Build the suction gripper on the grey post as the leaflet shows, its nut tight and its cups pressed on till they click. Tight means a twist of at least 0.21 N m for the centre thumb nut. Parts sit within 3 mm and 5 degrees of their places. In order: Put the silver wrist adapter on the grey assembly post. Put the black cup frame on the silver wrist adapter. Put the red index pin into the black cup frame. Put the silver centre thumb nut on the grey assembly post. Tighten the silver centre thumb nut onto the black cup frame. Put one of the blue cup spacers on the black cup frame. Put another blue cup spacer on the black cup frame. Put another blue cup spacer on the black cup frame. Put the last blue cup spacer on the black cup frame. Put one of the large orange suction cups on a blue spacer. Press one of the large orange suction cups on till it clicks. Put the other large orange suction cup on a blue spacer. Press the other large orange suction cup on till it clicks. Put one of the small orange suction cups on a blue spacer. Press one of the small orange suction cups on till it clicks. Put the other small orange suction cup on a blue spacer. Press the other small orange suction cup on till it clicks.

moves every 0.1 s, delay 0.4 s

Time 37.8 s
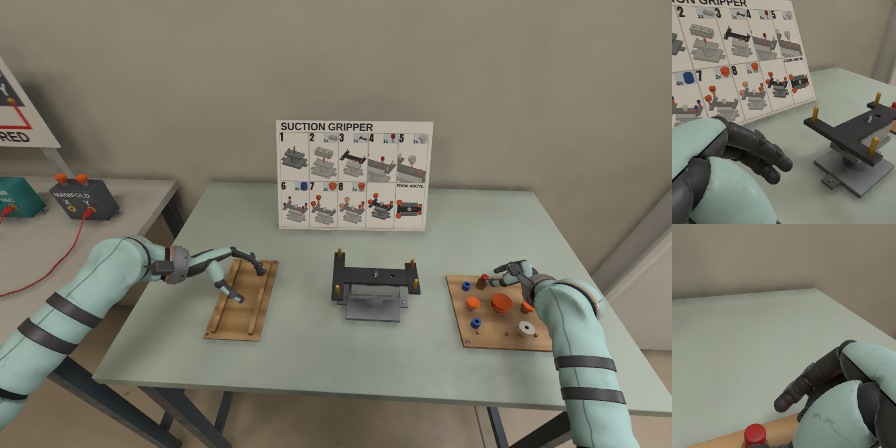C543 R589646360454576546571500571018t513518604i513560605m505536563e584627250 L460623336571565471462500407055t512494605i518427606m503427606e391606261

R500499499
Rt500503500i500498500
Rt500505500i500496500
Ri500496500
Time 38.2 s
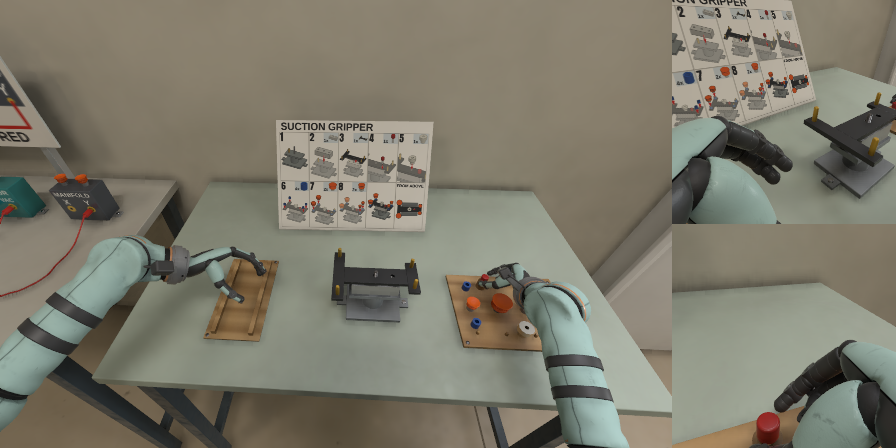C543 R587649361454575546571500571018t513518604i513560605m505536563e583627250 L460623336571565471462500407055t512494605i518427606m503427606e391606261

Rt500504500i500496500
Rt500503500i500496500
Rt500503500i500496500
Rt499503500i500495500
Rt499503500i500495500
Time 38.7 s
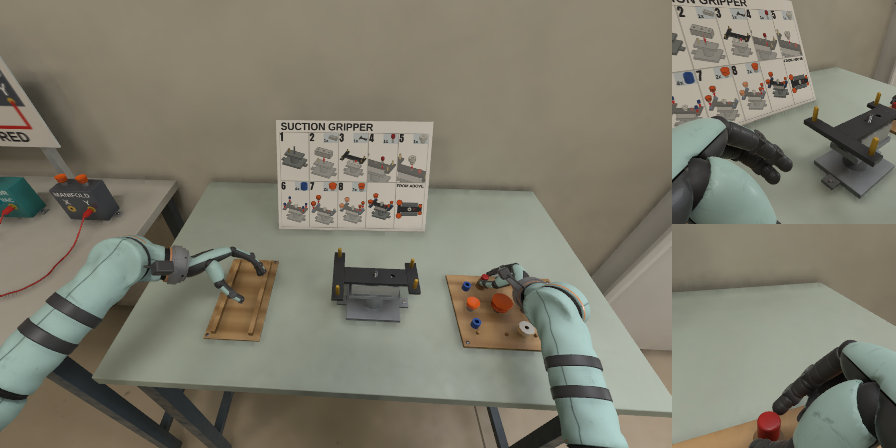C543 R587649361454576546571500571011t513523604i513556605m505536563e583627250 L460623336571565471462500407055t512494605i518427606m503427606e391606261

Rt500503500i501495500
Rt500499500i500499500
Rt501503499i501496499m500500499
Rm500500497
Rt501505499
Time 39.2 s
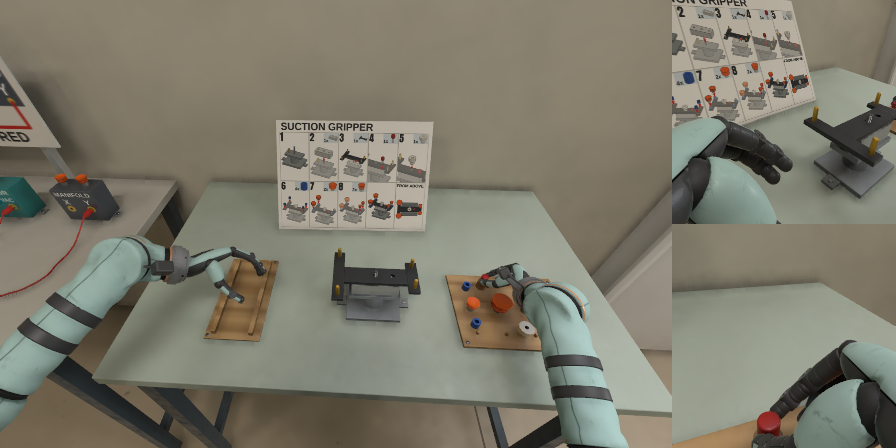C543 R587649361454576546571500571006t512526604i513552606m505536563e583627250 L460623336571565471462500407055t512494605i518427606m503427606e391606261

Rt500505499i500496499m500500497
Rm500500498
Rm500500498
hold
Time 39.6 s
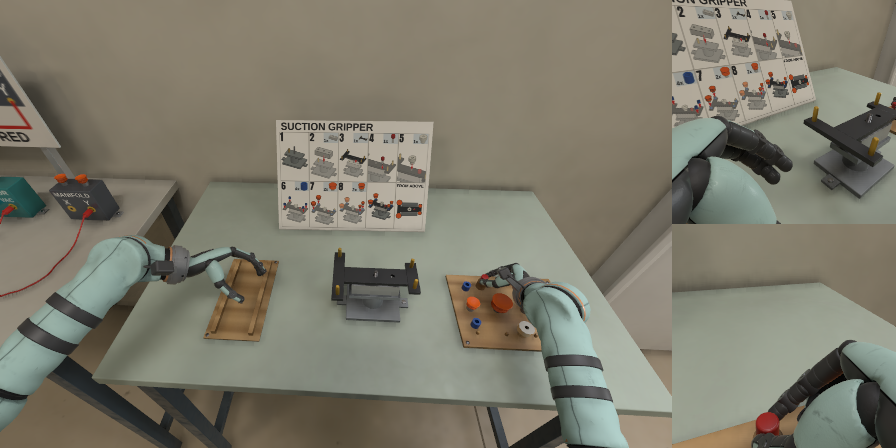C543 R587649361454576546571500571005t513526604i513551605m505536561e583627250 L460623336571565471462500407055t512494605i518427606m503427606e391606261

R500497499
R500490499
R500481499
R498475499
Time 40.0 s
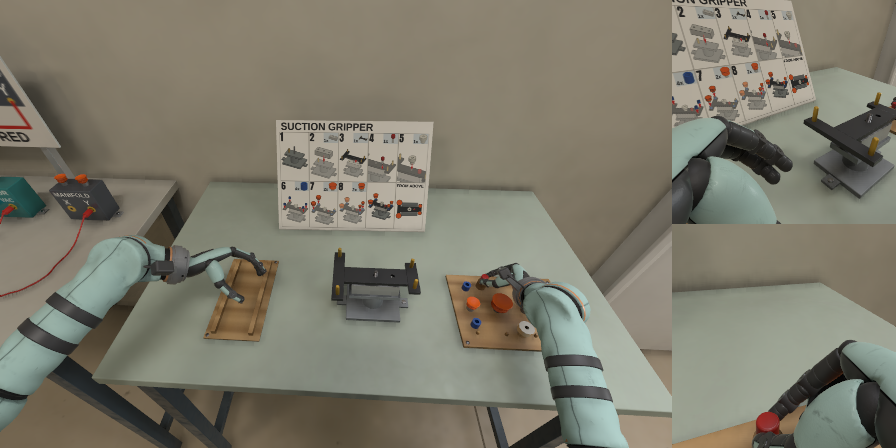C543 R587649361454576546571500571005t513526604i513551606m505537558e583627250 L460623336571565471462500407055t512494605i518427606m503427606e391606261

R493471498
R481468496500497500500
R467468494500495500500
R458470493500494500500e490501505
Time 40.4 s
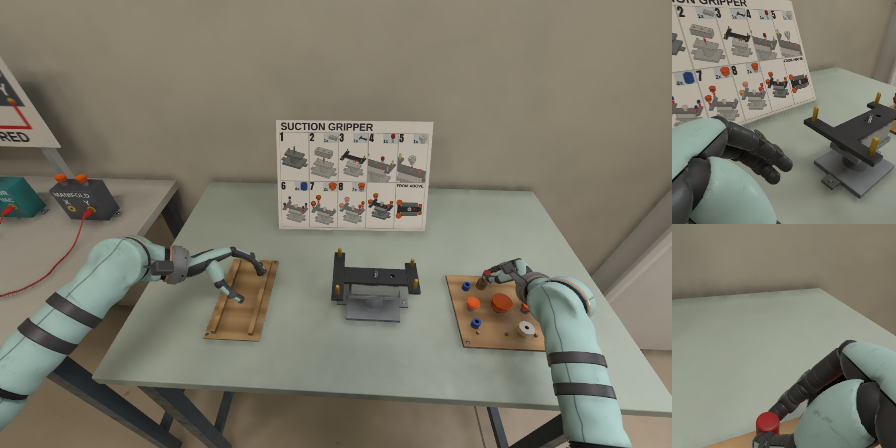C543 R587642361454576546571500571005t513526604i513551606m505537558e583627251 L460623336571565471462500407055t512494605i518427606m503427606e391606261

R453474492500493500500e495499504
R450480491500493500500e499499504
R449486491500493501500e497499504
R449490491500492501500e497499506
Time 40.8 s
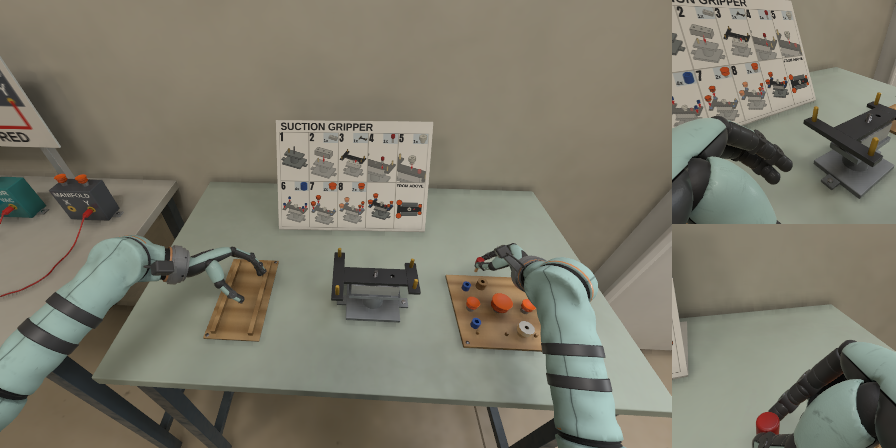C543 R577631359452576544568500574005t513526604i513551606m505537558e580627253 L460623336571565471462500407055t512494605i518427606m503427606e391606261

R448492491500492501500e496498507
R449494491500493500500e497498509
R453496491500494500500e497497509
R468504493500495501500
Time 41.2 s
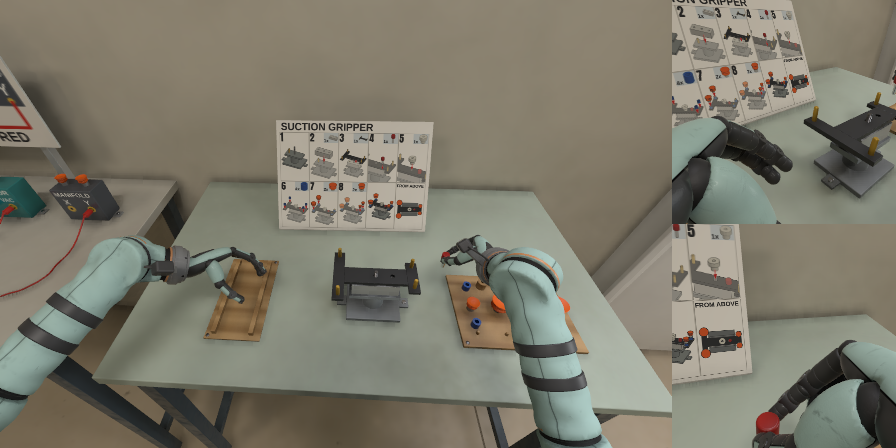C543 R555623355448576540560500580005t513526604i513551606m505537558e578627255 L460623336571565471462500407055t512494605i518427606m503427606e391606261

R484509496
R494507498
R499501498500499500500
hold
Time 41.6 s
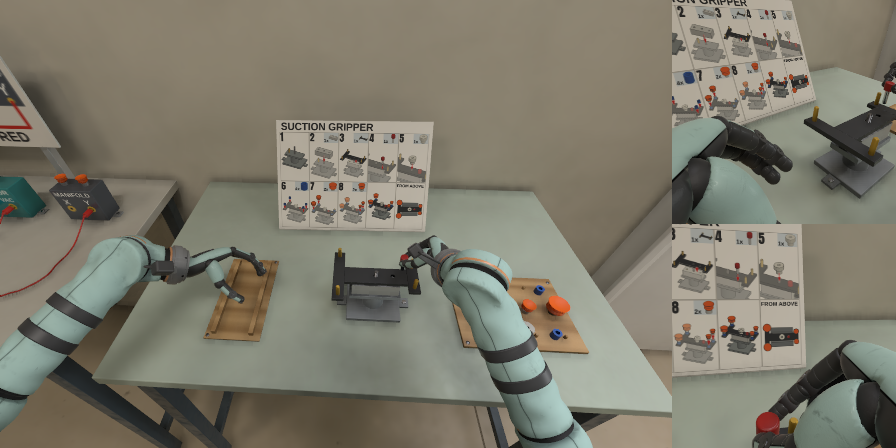C543 R533622351444576534552499586005t513526604i513551606m505537558e576626258 L460623336571565471462500407055t512494605i518427606m503427606e391606261

hold
R501499500500500501500
R502501500501500502500
R502502499
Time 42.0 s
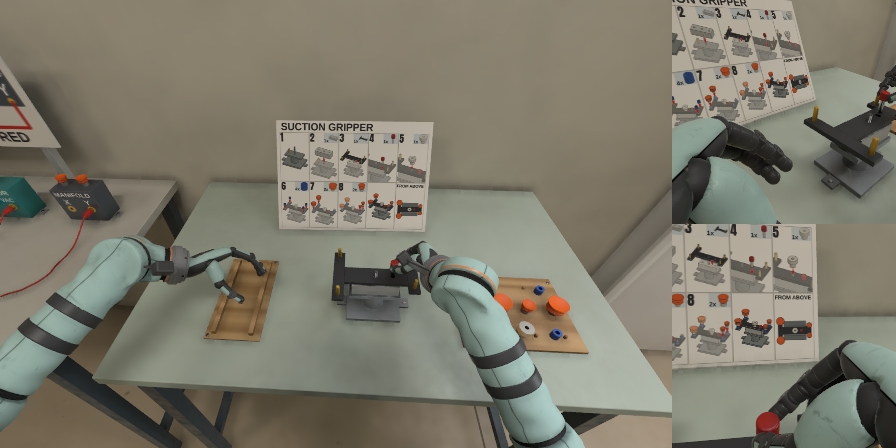C543 R531625350444576533551500586005t513526604i513551606m505537558e575627257 L460623336571565471462500407055t512494605i518427606m503427606e391606261

R501502499
R501502499
R501504499
R501507499
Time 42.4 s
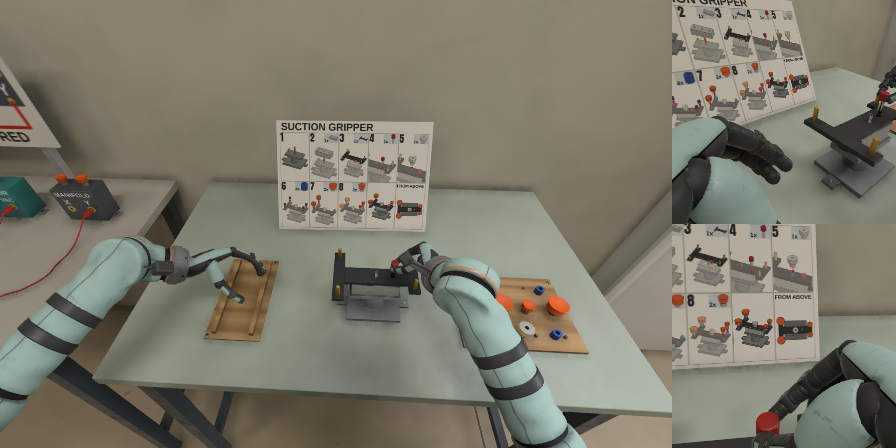C543 R531625351442574534550500586005t513526604i513551606m505537558e576627257 L460623336571565471462500407055t512494605i518427606m503427606e391606261

R501510498
R501511498
R501511499
Ri500497499m500500499
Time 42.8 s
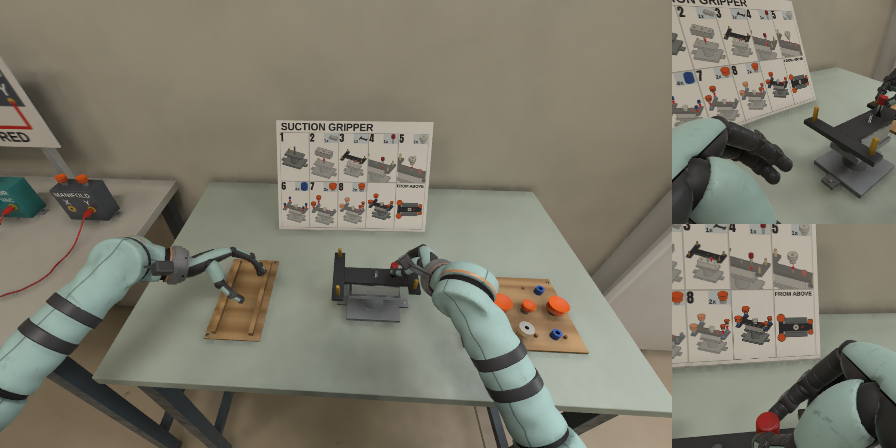C543 R531628351442574534550500586005t513526604i513551606m505537558e577627255 L460623336571565471462500407055t512494605i518427606m503427606e391606261

R500501499i500498499
hold
hold
hold
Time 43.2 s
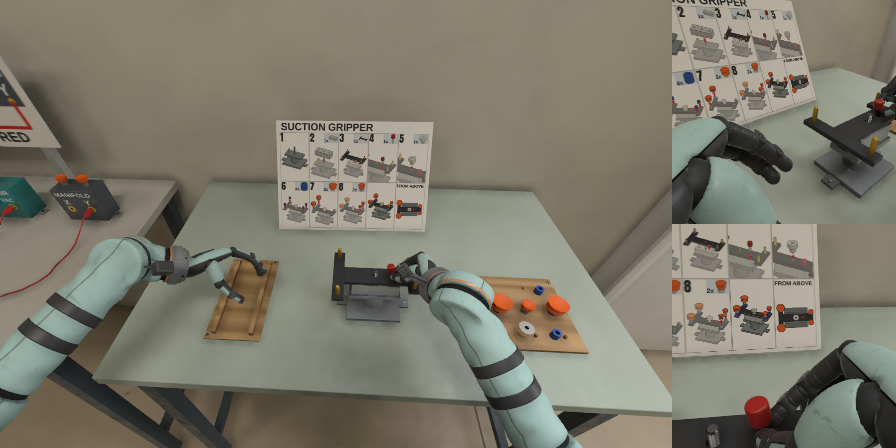C543 R531632351442574534550500586000t513530603i514547605m505536558e577628254 L460623336571565471462500407055t512494605i518427606m503427606e391606261

hold
Rt500499500i500501500
Rt500498500i500502500
Rt500497500i500503500
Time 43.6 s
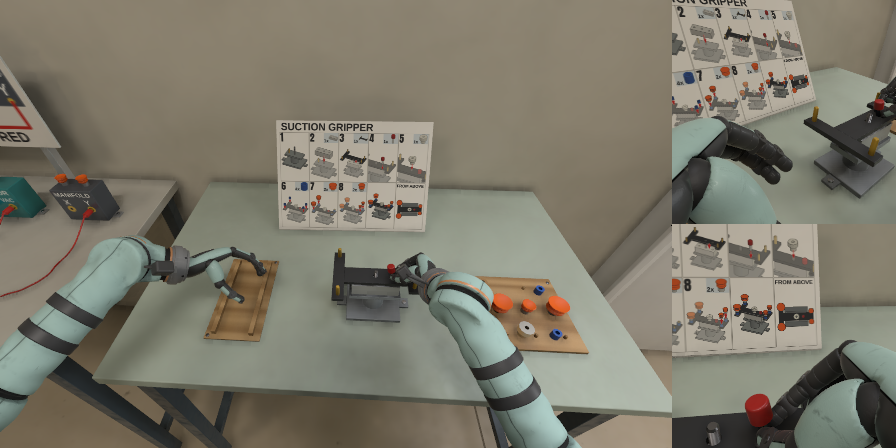C543 R531632350442574534551500586000t513530603i514546604m505537557e577628253 L460623336571565471462500407055t512494605i518427606m503427606e391606261

Rt500497500i500503500
Rt500493501i499508501m500500501
Rt500491501i499510501m500500502
Rt500491501i499509501m500500504
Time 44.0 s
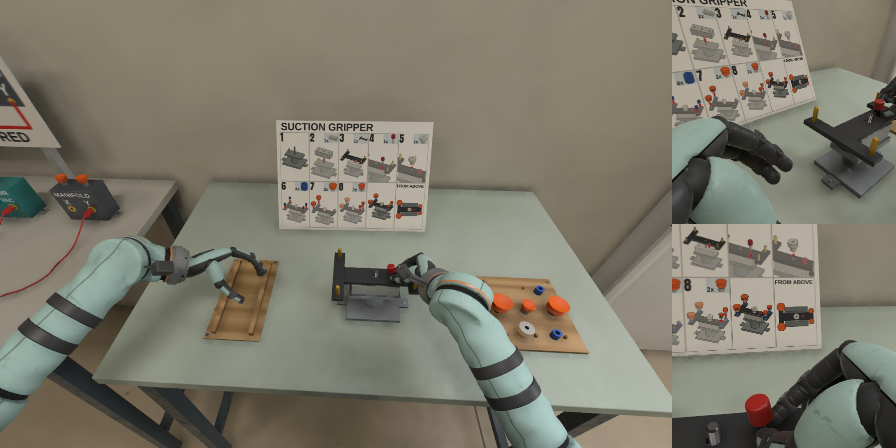C543 R531633350442574534550500586001t513529603i514548604m505537557e577628253 L460623336571565471462500407055t512494605i518427606m503427606e391606261

Rt500492501i500506501m500500504
Rt500493500i500503500m500500502
Rt499494500m500500502
R501498499t499499500
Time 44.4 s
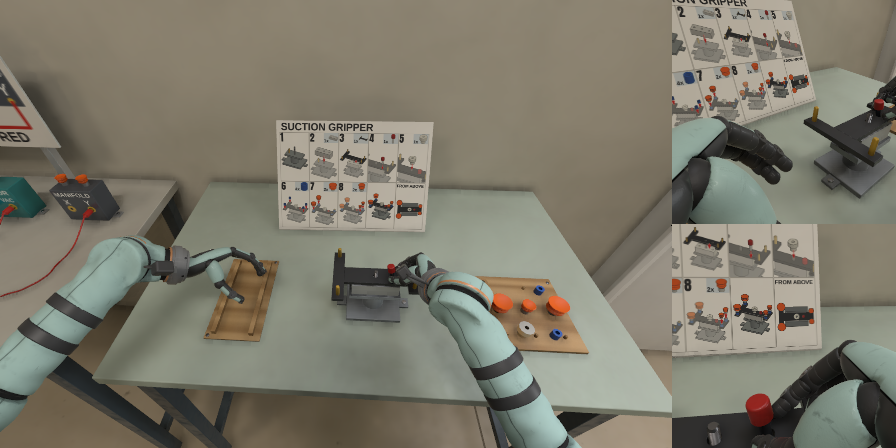C543 R531632350442574534551500586013t513521604i513557605m505536559e577628253 L460623336571565471462500407055t512494605i518427606m503427606e391606261

R500495500t500502500
R499491500
R498489500
R498490501
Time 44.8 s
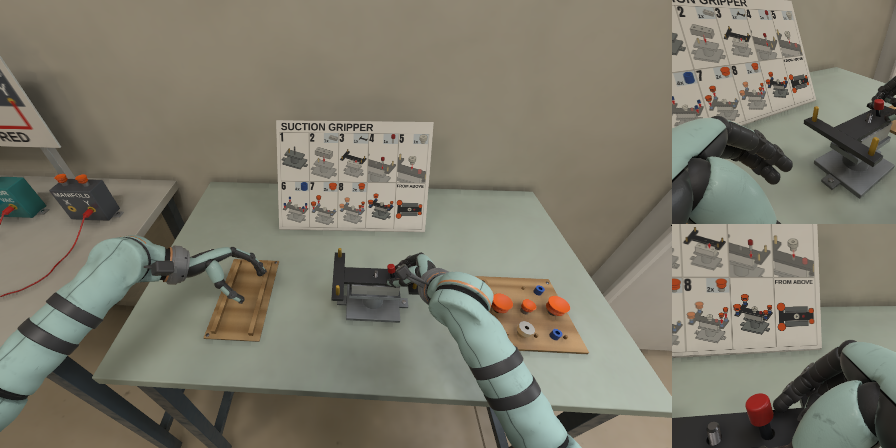C543 R531632350442574534550500586021t513515604i513560605m505536562e577628253 L460623336571565471462500407055t512494605i518427606m503427606e391606261

Rt500501500
R500497499
hold
hold
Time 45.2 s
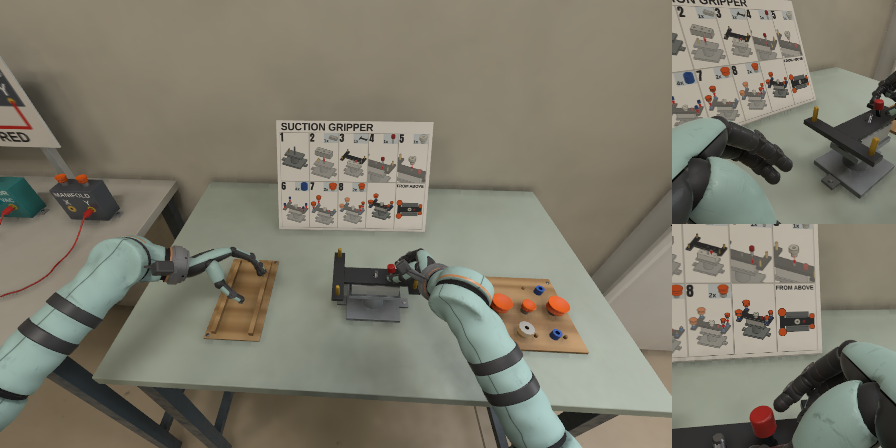C543 R530629351442574534550500586018t513517604i513560605m505536562e576627255 L460623336571565471462500407055t512494605i518427606m503427606e391606261

R500499500498500497500
R499499500496500493500e499496511
R498498500494500490500e501493517
R498497500493500489500e501490521
R499496500494500490500
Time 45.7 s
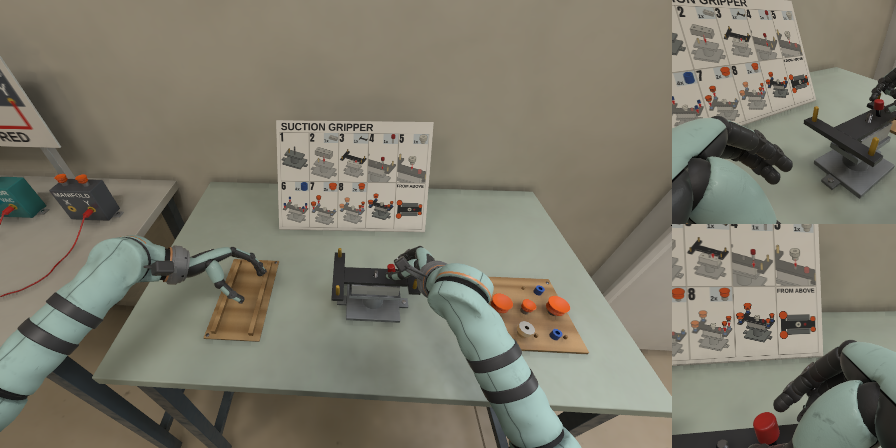C543 R530629351443575534551500586018t513518604i513560605m505536562e575627256 L460623336571565471462500407055t512494605i518427606m503427606e391606261

R499497500496500493500
R499498499498500496500
hold
R501498499
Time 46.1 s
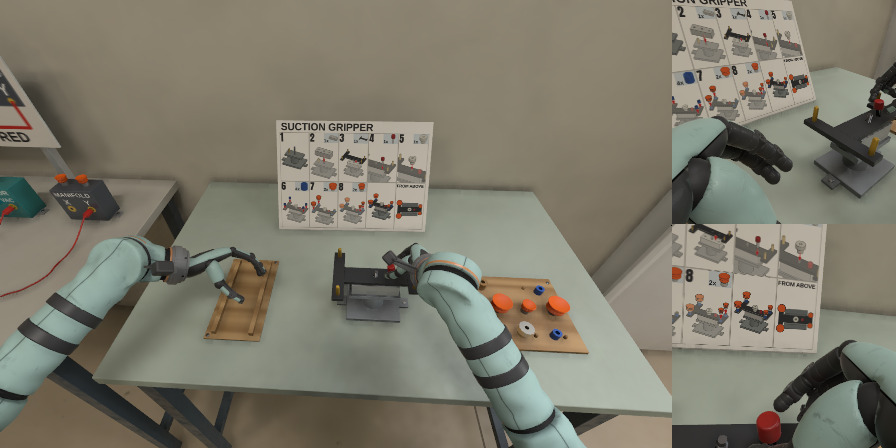C543 R529629351455585527550500586018t513518604i513560605m505536562e575624263 L460623336571565471462500407055t512494605i518427606m503427606e391606261

Rt500502500i500498500
Rt500505500i500496500
hold
R501499499t500504500i500496500
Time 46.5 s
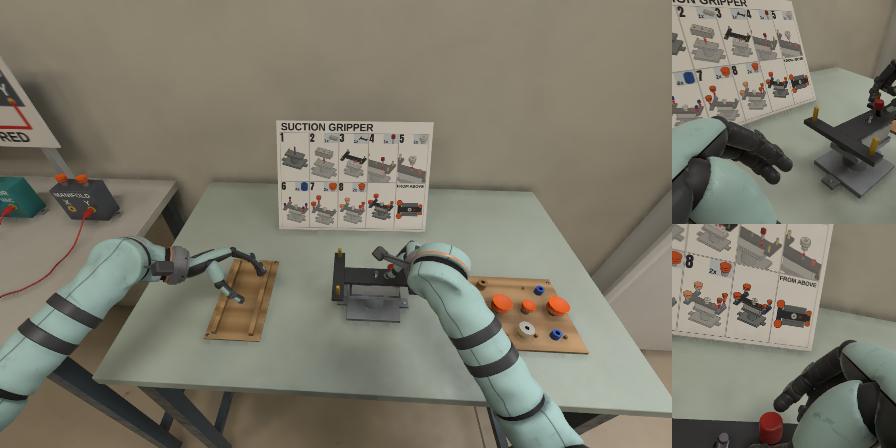C543 R529628351459588524550500586018t513518604i513560605m505536562e573624265 L460623336571565471462500407055t512494605i518427606m503427606e391606261

Rt500504500i500496500
Rt500504500i500496500
Ri500496500
Rt500504500i500496500
Rt499504500i500496500
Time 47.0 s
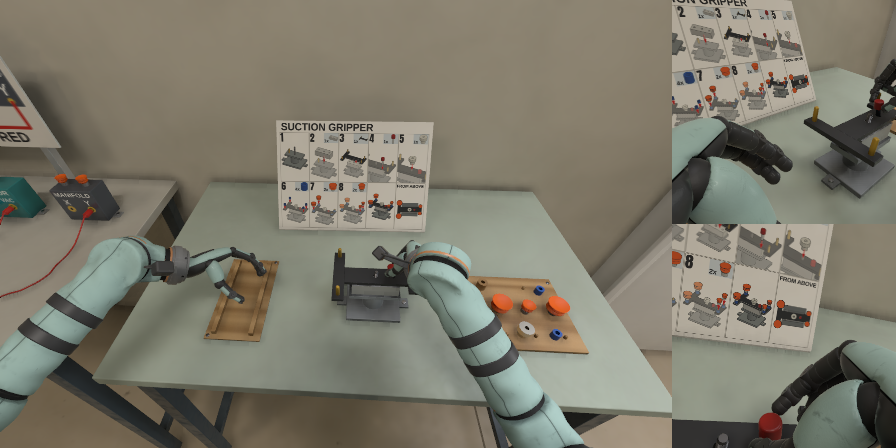C543 R529629351459588524550500586011t513522604i513556605m505536562e573623265 L460623336571565471462500407055t512494605i518427606m503427606e391606261

Rt500501500i500499500
Rt500504498i501495498m500500499
Rm500500497
Rt501506498i501493498
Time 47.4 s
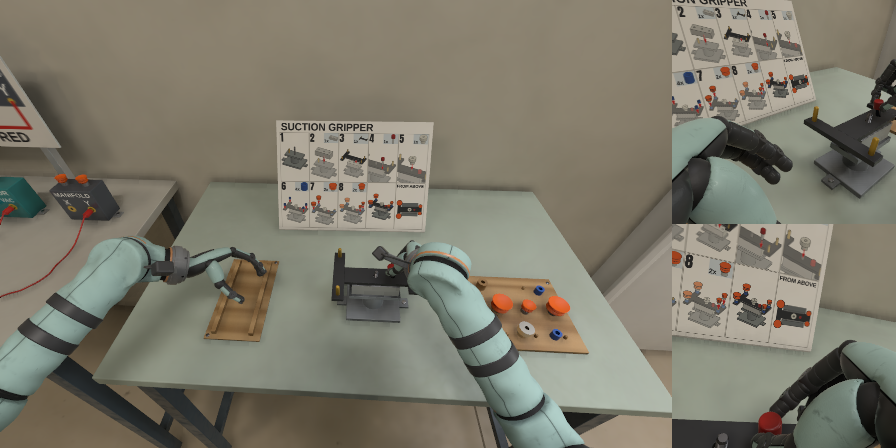C543 R529629351459588524550500586005t513526605i513552605m505536562e573623265 L460623336571565471462500407055t512494605i518427606m503427606e391606261

R502499498502500503500i500495499m500500497
R503499497504500506500m500500497
R504499497505500507500
R504499497505500509500t500506499i501494499m500500497
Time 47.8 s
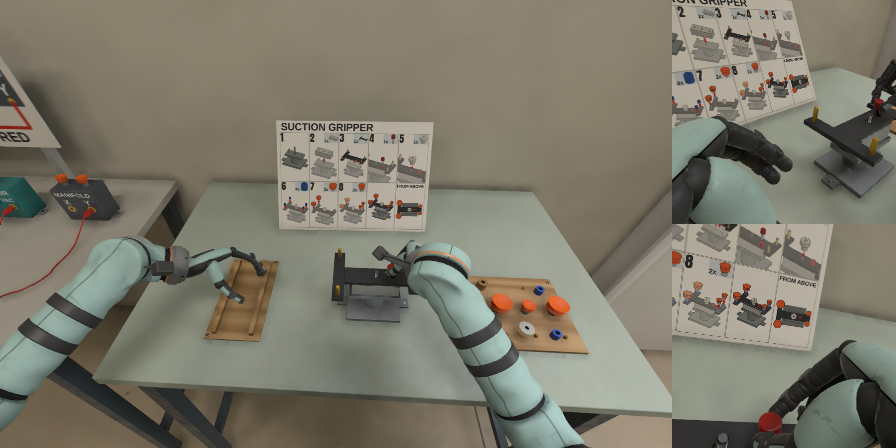C543 R529629351459588524550500586005t513526604i513551605m505536561e573623265 L460623336571565471462500407055t512494605i518427606m503427606e391606261

R504499497505500509500
R504499497505500508500e512502490
R503499497504500506500
R502499498502500504500
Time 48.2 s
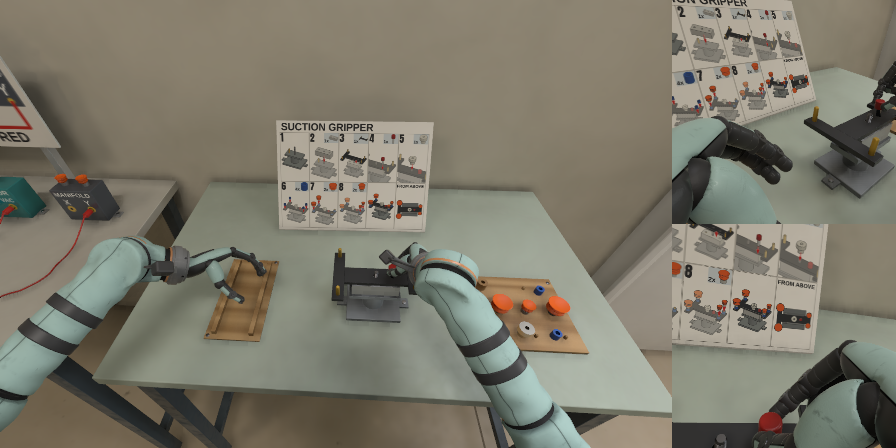C543 R530629351452583529551499586004t513527604i513551605m505537558e577625260 L460623336571565471462500407055t512494605i518427606m503427606e391606261

R501500499
R501501499
R501501499
R501501499
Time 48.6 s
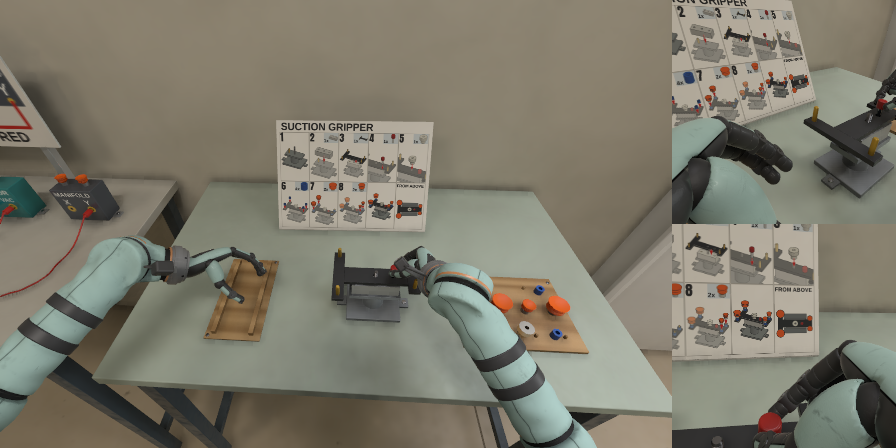C543 R531628350444575534551499586004t512527604i513551606m505537556e580626257 L460623336571565471462500407055t512494605i518427606m503427606e391606261

hold
hold
hold
R500501498
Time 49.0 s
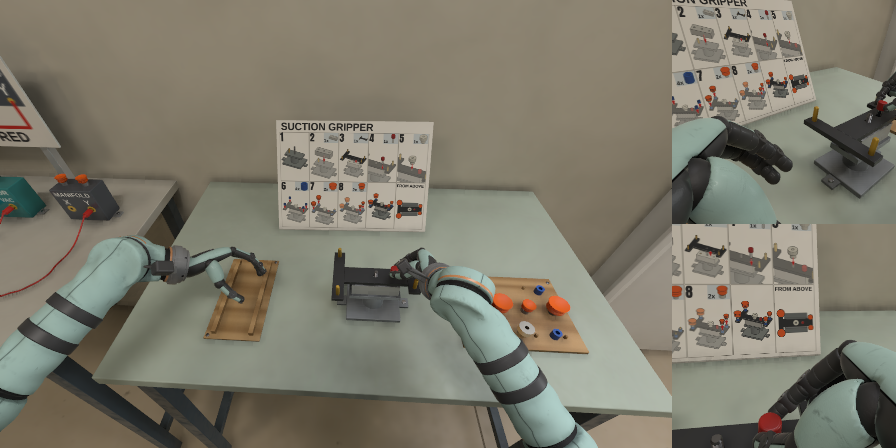C543 R531629350443575534551500586004t512527604i513551606m505537556e581626256 L460623336571565471462500407055t512494605i518427606m503427606e391606261

R500504498
R500505499
R501505499
Rt502506499i501494498
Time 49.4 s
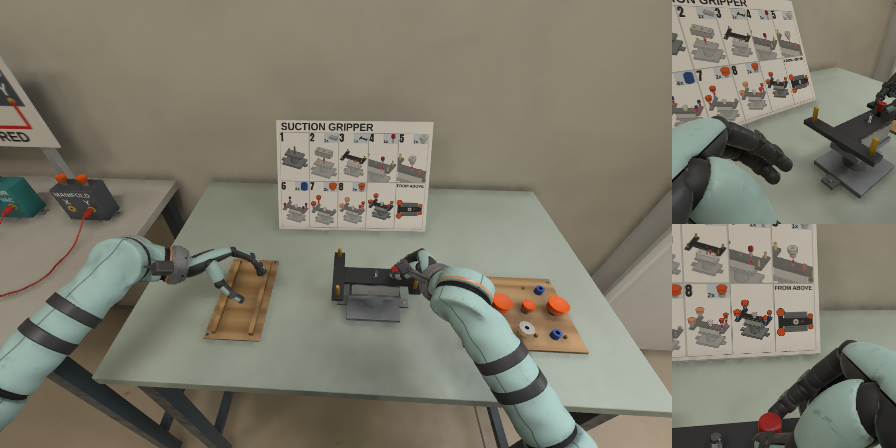C543 R531630350443575534551500586004t512527604i513551606m505537556e581626256 L460623336571565471462500407055t512494605i518427606m503427606e391606261

hold
hold
R500498499t500503499i500497499
Rt499500500i500500501
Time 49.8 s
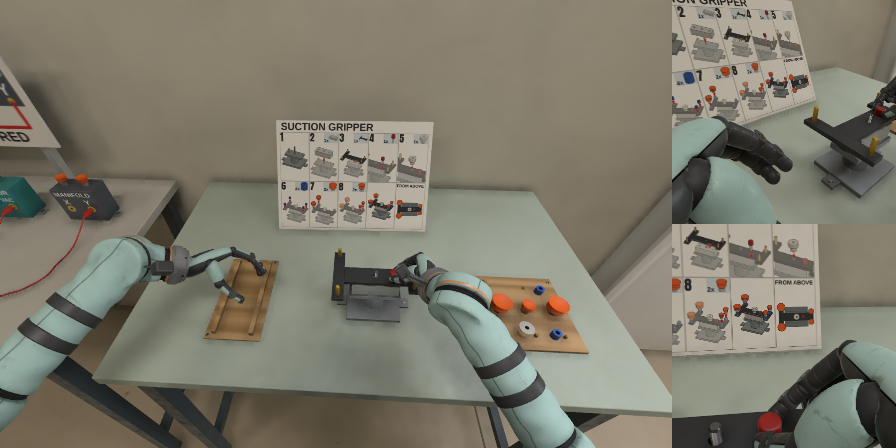C543 R531632350443575534551500586004t513527604i513551606m505537556e581626255 L460623336571565471462500407055t512494605i518427606m503427606e391606261

Rt500499500i500501500
Rt500498500i500501500
R501498499t500498499i500502499
Rt500497500i500503500
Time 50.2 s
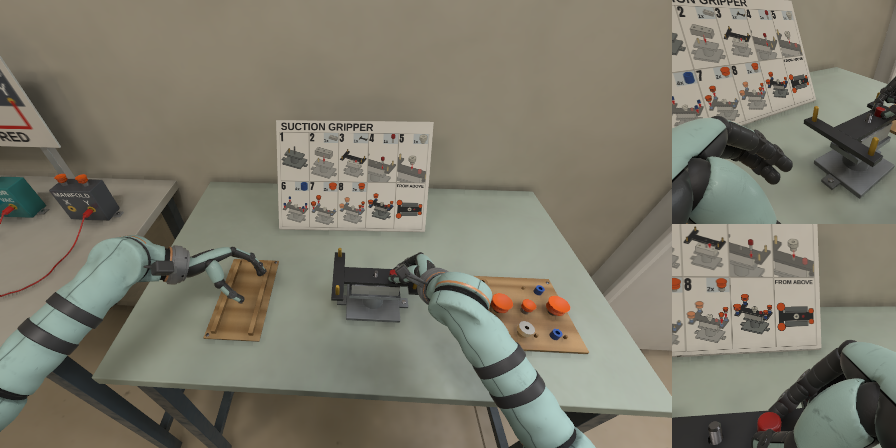C543 R531632350443575534551500586005t513527605i513551606m505537556e581626255 L460623336571565471462500407055t512494605i518427606m503427606e391606261

Rt500494500i500507500m500500502
Rt500495500
hold
Rm500500505
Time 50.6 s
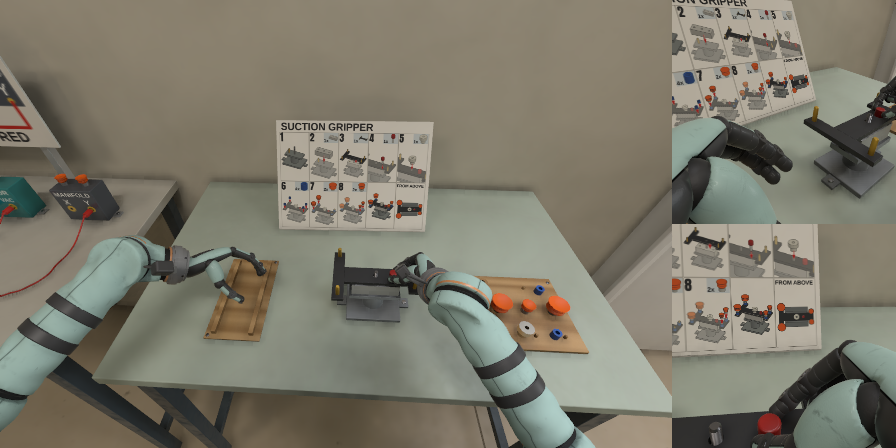C543 R531632350443575534551500586007t513525604i513553606m505537556e581626255 L460623336571565471462500407055t512494605i518427606m503427606e391606261

R501497499
R502489498
R505481497500499499500t500498500i499501499
R516480494500496496500t500492500i499507499
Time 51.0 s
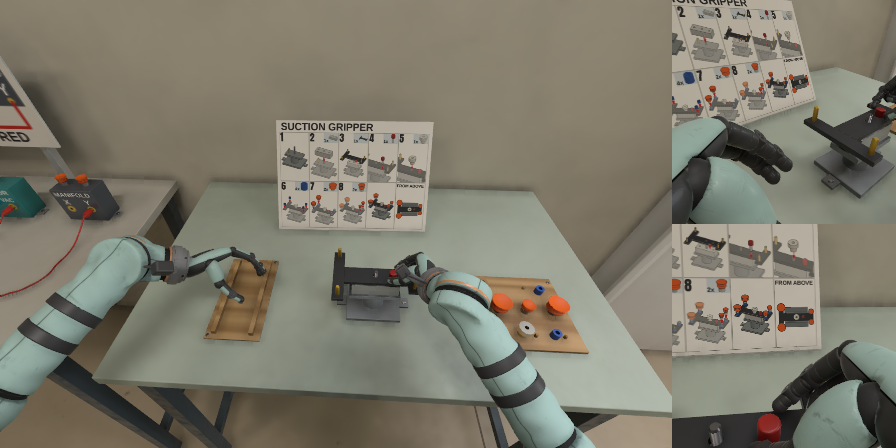C543 R531632350443575534551500586016t513520604i513560606m505536558e581626255 L460623336571565471462500407055t512494605i518427606m503427606e391606261

R528482491499492492500e530488502
R536489489498489489500i500506500e540484499
R540497488498487488500
R542500488498487488500
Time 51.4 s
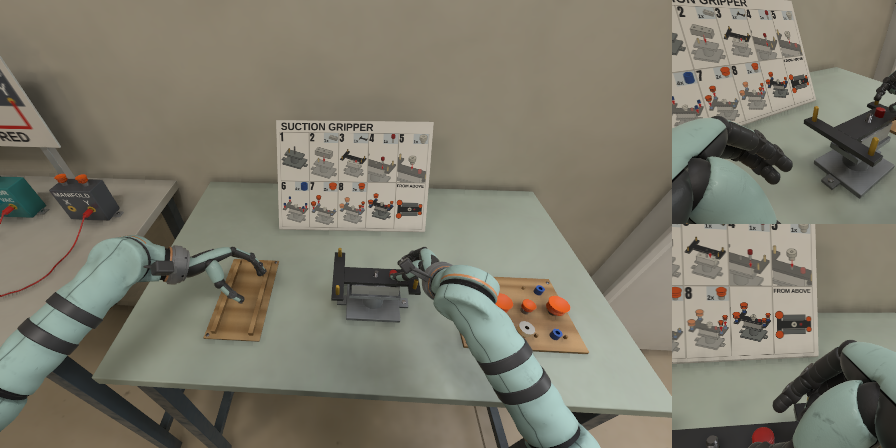C543 R534626349444576532548498588018t513518604i513561605m506536562e583625256 L460623336571565471462500407055t512494605i518427606m503427606e391606261

R541500489498487488500
R540501489497487487500
R539501489497487487500
R539502488498487487500
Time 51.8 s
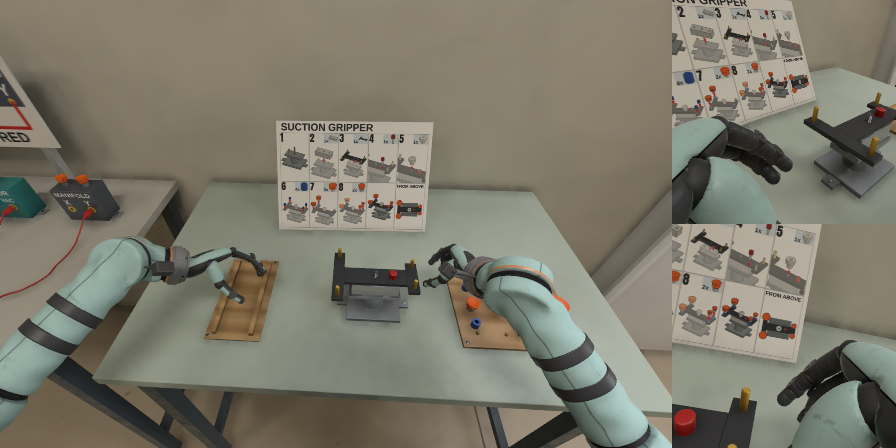C543 R549624345452585523533494594027t513512604i513567605m506536562e596620255 L460623336571565471462500407055t512494605i518427606m503427606e391606261

R539504488498487487500
R539505489498487488500
R538508488497487488500
R537510488497487487500
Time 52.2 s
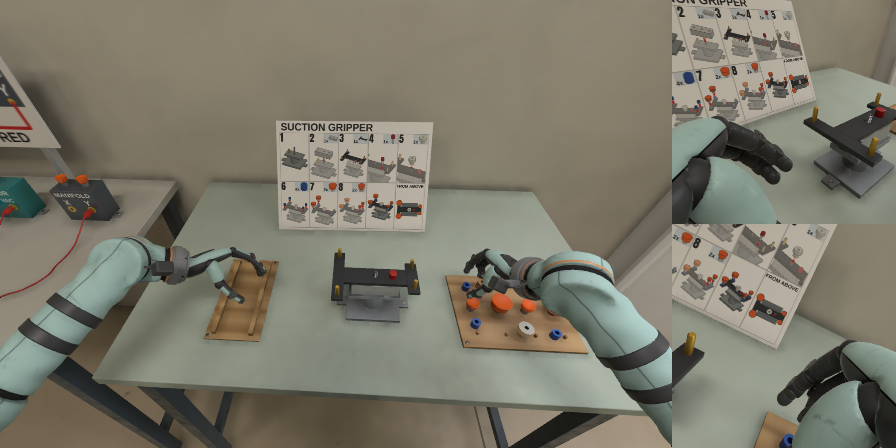C543 R569626339469594511510492599027t513512604i513567605m506536562e616607249 L460623336571565471462500407055t512494605i518427606m503427606e391606261

R536512489498487487500e511488488
R533517490498488488500
R528521491498490490500
R516521494499494494500
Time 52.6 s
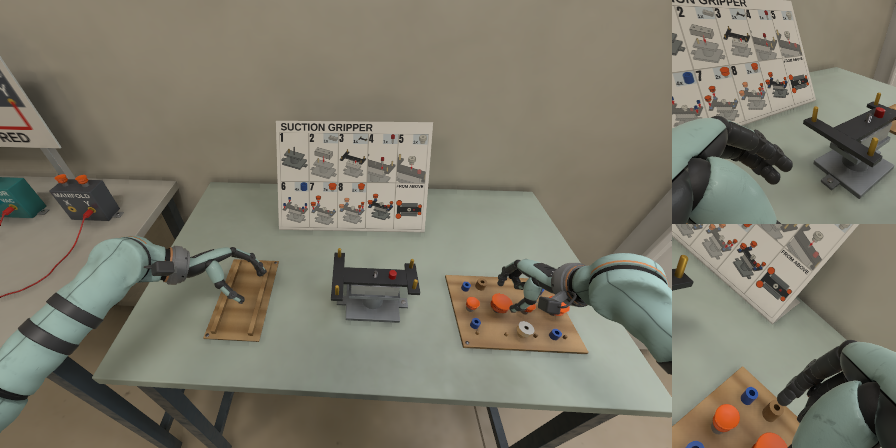C543 R586630335486599503489495599027t513512604i513567605m506536562e625598243 L460623336571565471462500407055t512494605i518427606m503427606e391606261

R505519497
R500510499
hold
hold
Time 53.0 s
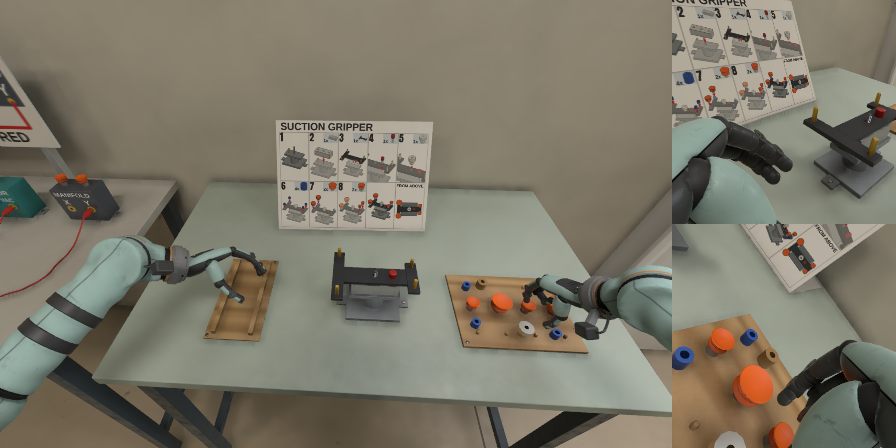C543 R599639331499600500474500597027t513512604i513567605m506536562e626596239 L460622336570565471462500407055t512494605i518427606m503427606e390606261

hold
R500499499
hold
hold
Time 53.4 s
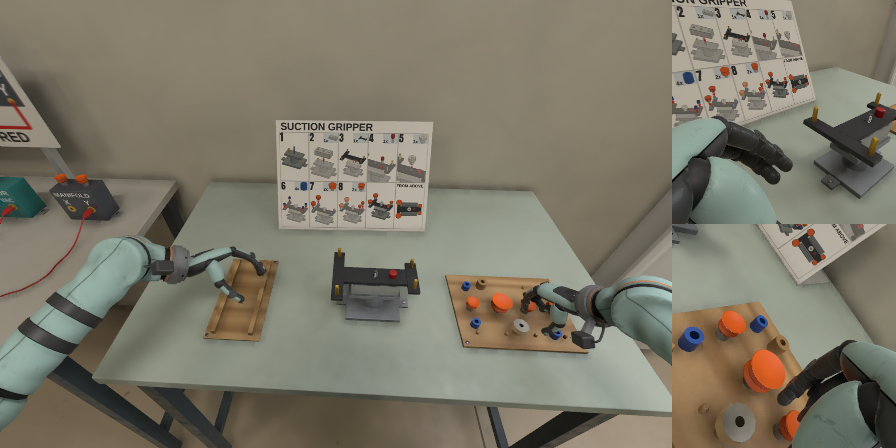C543 R599642331500600500474500596027t513512604i513567605m506536562e626597239 L460623336570565471462500407055t512494605i518427606m503427606e391606261

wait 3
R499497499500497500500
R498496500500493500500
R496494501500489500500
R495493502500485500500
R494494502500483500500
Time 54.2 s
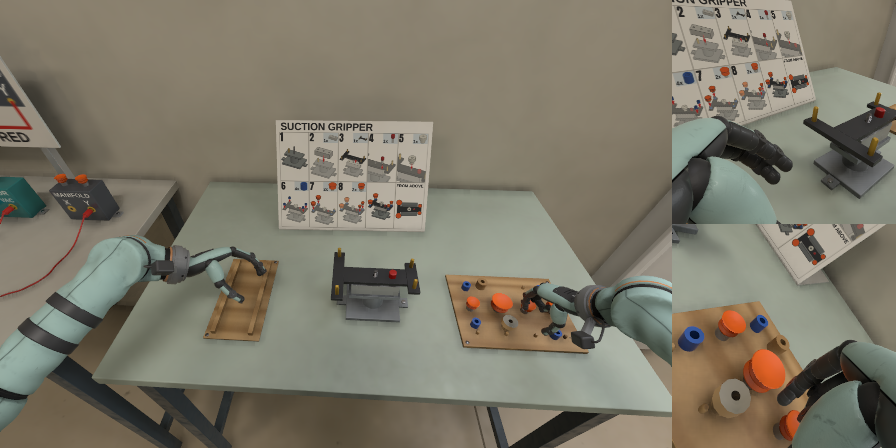C543 R599642331500600500473500596027t513512604i513567605m506536562e626597239 L460623336570565471462500407055t512494605i518427606m503427606e391606261

R494494502500482500500
R495496502500482500500
R494498502500482500500
R494501502500482500500
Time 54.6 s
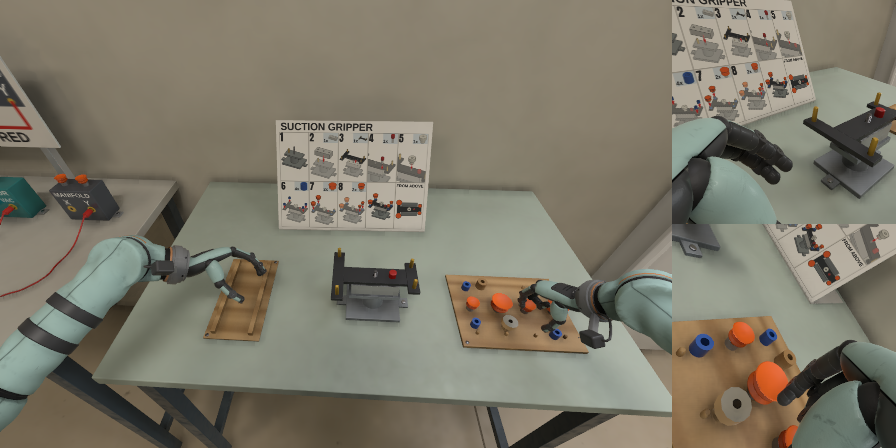C543 R597640332500600500455500589027t513512604i513567605m506536562e627595242 L460623336570565471462500407055t512494605i518427606m503427606e391606261

R494502502500483500500
R494503502500484500500
R495503501500485501500
R496502501500488500500
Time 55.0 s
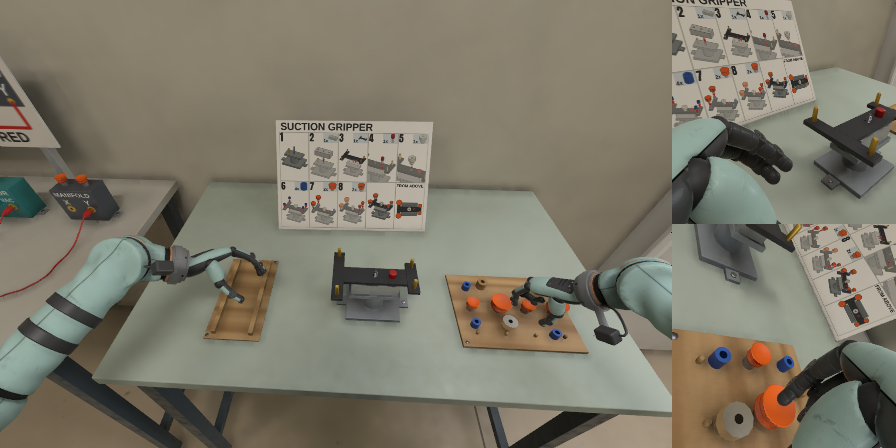C543 R594640333500600500432500574027t513512604i513567605m506536562e626594247 L460623336570565471462500407055t512494605i518427606m503427606e391606261

R497501500500492500500
R498500499500496500500
hold
hold
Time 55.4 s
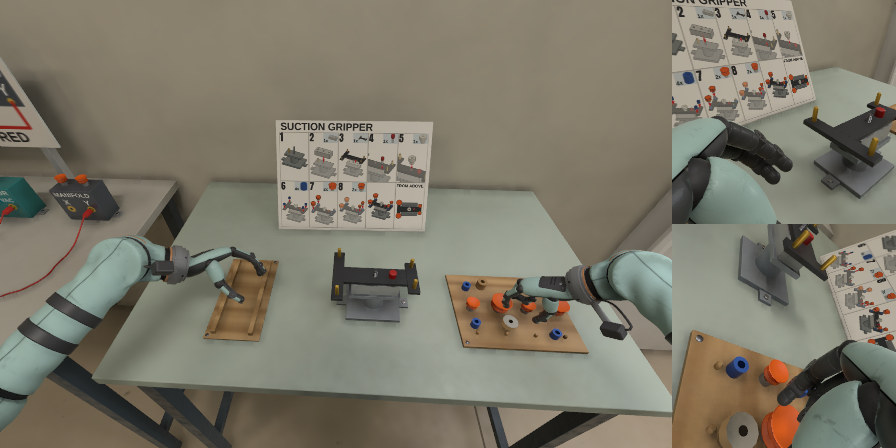C543 R592641334500600500417500556027t513512604i513567605m506536562e623595252 L460623336570565471462500407055t512494605i518427606m503427606e391606261

R500505499
R500512499
R500515499
R500515499
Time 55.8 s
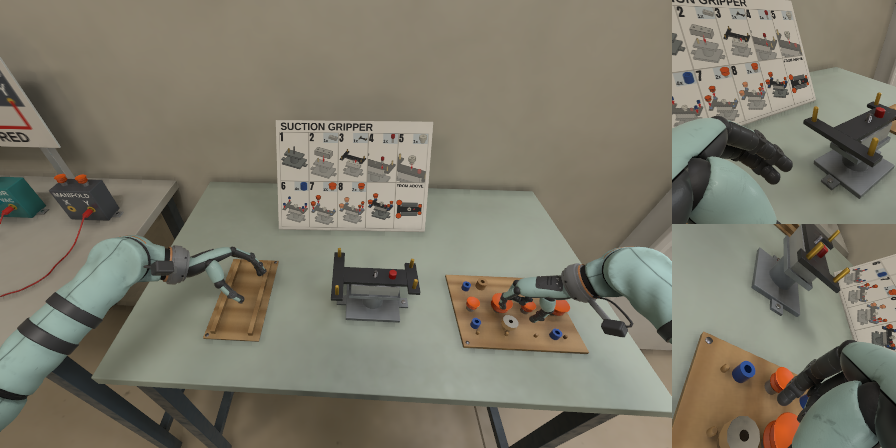C543 R592642335500600500414500551027t513512604i513567605m506536562e623595253 L460623336570565471462500407055t512494605i518427606m503427606e391606261

R500513499
R499509499
R500504499
R500500499
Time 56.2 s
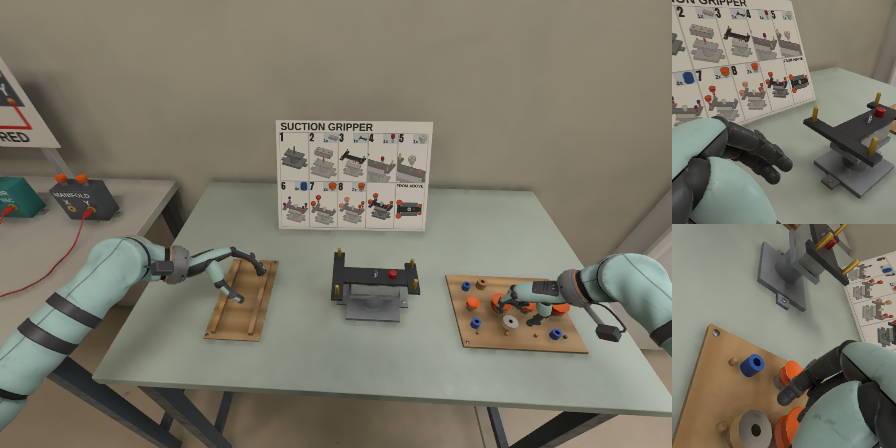C543 R592648335500600500414500551027t513512604i513567605m506536562e621599253 L460623336570565471462500407055t512494605i518427606m503427606e391606261

hold
Rt500504500i500497500
Rt500506500i500495500
hold
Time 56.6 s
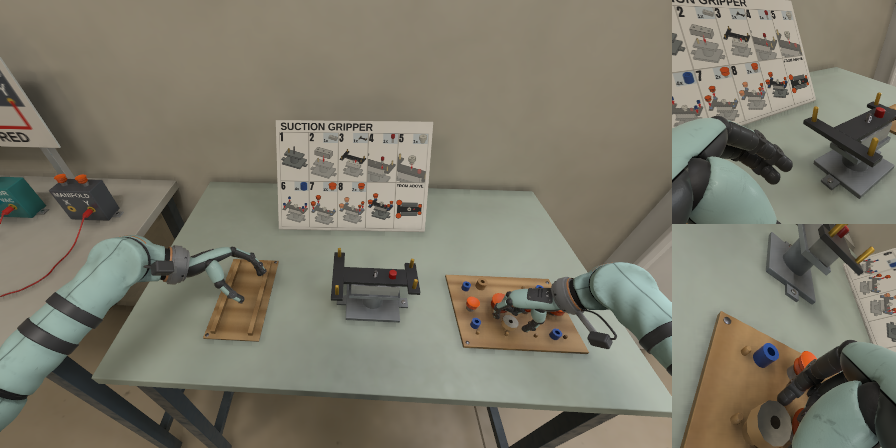C543 R592652335500600500414500551027t513512604i513567605m506536562e620600253 L460623336570565471462500407055t512494605i518427606m503427606e391606261

Rt500504500i500495500
Rt500504500i500495500
Ri500495500
Rt500504500i500495500
Rt500504500i500495500
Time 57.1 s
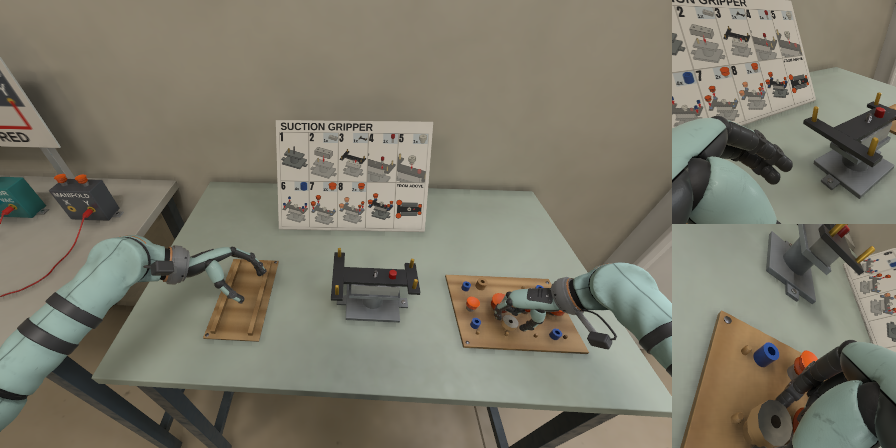C543 R592652335500600500414500551019t513517604i513562605m506536562e620600253 L460623336570565471462500407055t512494605i518427606m503427606e391606261

Rt500499500i500499500
Rt500504499i501495499
Rt500508498i501492498m500500497
Rt501508498
